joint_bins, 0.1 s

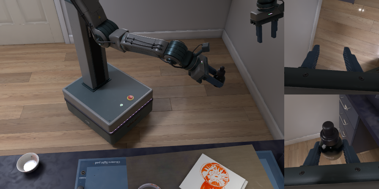R joints 30 -8 73 26 -55 -39, 795 -71 136, 69 47 -55, 56 -83 0, 44. L joints 57 -4 50 -6 -89 146, 845 204 215, 32 5 -95, -55 -80 -23, 50. Torso joints 772. Camera 1050 -802 793, -46 52 -72, 75 66 -1

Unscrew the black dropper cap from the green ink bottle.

125 132 131 118 135 143 79 127 128 130 128 129 128 116 128
